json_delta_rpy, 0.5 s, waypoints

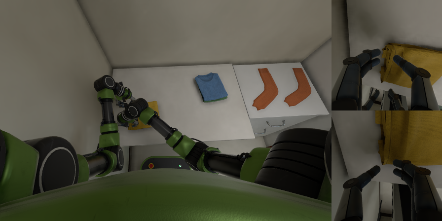R 354 216 859, 3 9 -100, 21 -97 -9, 27, tips 0 -23 146, 12 22 147, -12 21 147. L 489 247 860, -2 11 -99, 21 -97 -11, 27, tips 0 23 146, 12 -22 147, -12 -22 147. Base. Camera 92 2 1657, 40 0 -91, 0 -100 0

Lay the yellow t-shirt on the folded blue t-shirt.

{"right": {"position": {"x": 4.0, "y": -22.5, "z": 22.1}, "rotation": {"roll": 1.0, "pitch": 0.0, "yaw": 0.0}, "grip": 0.23, "thumb": {"thumb_x": 0.0, "thumb_y": -1.0, "thumb_z": 0.0}, "index": {"index_x": 0.0, "index_y": 0.7, "index_z": 0.0}, "middle": {"middle_x": 0.0, "middle_y": 1.4, "middle_z": 0.0}}, "left": {"position": {"x": 4.4, "y": -22.1, "z": 22.4}, "rotation": {"roll": 1.3, "pitch": 0.1, "yaw": 0.0}, "grip": 0.23, "thumb": {"thumb_x": 0.0, "thumb_y": 0.9, "thumb_z": 0.0}, "index": {"index_x": 0.0, "index_y": -0.3, "index_z": -0.1}, "middle": {"middle_x": 0.0, "middle_y": -0.2, "middle_z": 0.0}}}
